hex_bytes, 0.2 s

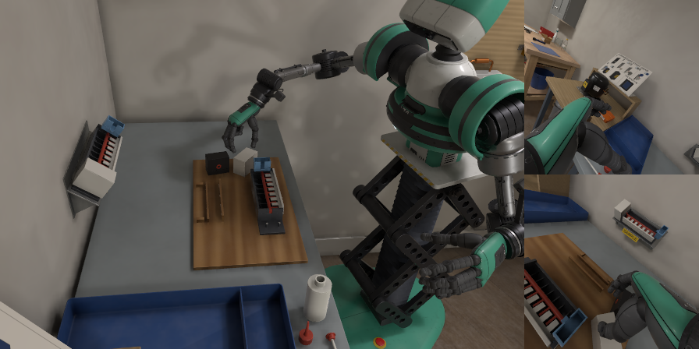R -27 737 1192, 6 98 -19, -90 -3 -43, 55, tips 15 12 124, 23 81 125, 6 82 125, -10 40 66, -21 39 60. L 325 571 572, -91 32 27, 32 11 94, 96, tips 15 12 123, 21 -106 124, 4 -106 125, -13 -107 122, -28 -104 102. Base. Camera 866, 3 58 82, 100 -5 0

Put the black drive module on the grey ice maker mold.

7A485D7EE778853AA7700800800800800800800800800800800800800800800800800800800800800800000800800800800800800800800800800800800800800800800800800
